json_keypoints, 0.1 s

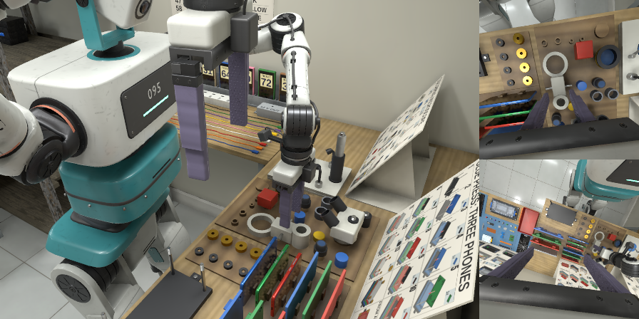R 383 -217 1256, 0 0 -100, 0 100 0, 128. L 429 80 886, -1 0 -100, 20 98 0, 52. Base. Camera 551 -603 1503, -29 78 -55, 94 33 -2
{"right": {"points": [383.3, -217.1, 1375.9, 383.3, -291.1, 1255.9, 383.3, -143.1, 1255.9]}, "left": {"points": [429.9, 79.1, 1006.0, 436.4, 114.8, 886.1, 421.9, 44.3, 885.9]}, "base": [0.0, 0.0, 0.000]}

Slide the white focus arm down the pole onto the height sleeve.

{"right": {"points": [383.3, -217.2, 1375.9, 383.2, -291.2, 1255.8, 383.2, -143.2, 1255.9]}, "left": {"points": [430.0, 79.7, 1003.2, 437.2, 114.9, 883.2, 422.4, 44.5, 883.3]}, "base": [-0.1, 0.0, 0.000]}
